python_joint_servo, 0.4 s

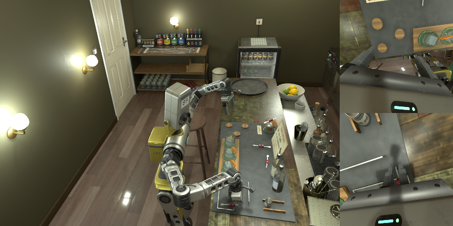R joints 122 67 -119 112 90 -77 48, 446 -323 42, 24 -4 -97, -10 -100 1, 13. L joints 130 77 -93 107 108 -109 13, 366 368 204, 20 -8 -98, -36 -93 0, 110. Torso joints 479. Base. Camera 361 -1300 1249, -22 82 -54, 98 20 -8
right.servo_j([2.132, 1.174, -2.083, 1.953, 1.578, -1.350, 0.840])
right.gripper.move(0.013)
left.servo_j([2.272, 1.347, -1.626, 1.863, 1.880, -1.908, 0.227])
left.gripper.move(0.110)
torso.move(0.479)
base.move(0.000, 0.000, 0.000)

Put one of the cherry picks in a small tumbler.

right.gripper.move(0.005)
